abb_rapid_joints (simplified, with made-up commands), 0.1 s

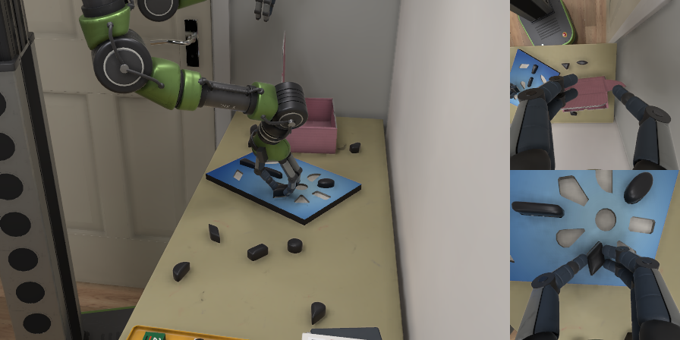R joints -6 4 71 32 -90 37, 471 -107 838, 26 11 -96, 75 -65 13, 19, tips 0 -18 145, 12 18 146, -12 18 147. L joints 7 16 107 -37 -103 -142, 522 346 1135, -17 4 -98, 44 90 -4, 50, tips 0 35 145, 12 -33 147, -12 -33 146. Torso joints 814. Base. Camera 200 -1261 1487, 16 88 -46, 98 -18 0
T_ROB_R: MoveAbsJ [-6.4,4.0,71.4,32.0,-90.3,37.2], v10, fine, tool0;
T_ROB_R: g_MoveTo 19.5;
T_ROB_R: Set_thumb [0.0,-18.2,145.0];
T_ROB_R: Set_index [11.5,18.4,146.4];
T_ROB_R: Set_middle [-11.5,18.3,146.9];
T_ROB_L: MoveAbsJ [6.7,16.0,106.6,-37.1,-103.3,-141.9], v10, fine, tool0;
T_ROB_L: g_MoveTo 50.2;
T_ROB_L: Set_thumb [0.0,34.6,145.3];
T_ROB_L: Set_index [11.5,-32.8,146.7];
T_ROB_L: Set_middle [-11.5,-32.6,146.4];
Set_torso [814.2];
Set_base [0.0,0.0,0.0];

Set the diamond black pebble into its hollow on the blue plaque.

T_ROB_R: MoveAbsJ [-6.3,4.1,70.6,32.0,-89.7,36.8], v40, fine, tool0;
T_ROB_R: g_MoveTo 5.0;
T_ROB_R: Set_thumb [0.0,-14.7,144.5];
T_ROB_R: Set_index [11.5,14.9,145.9];
T_ROB_R: Set_middle [-11.5,14.3,145.9];
T_ROB_L: Set_thumb [0.0,34.7,145.4];
T_ROB_L: Set_index [11.5,-32.9,146.6];
T_ROB_L: Set_middle [-11.5,-32.5,146.3];
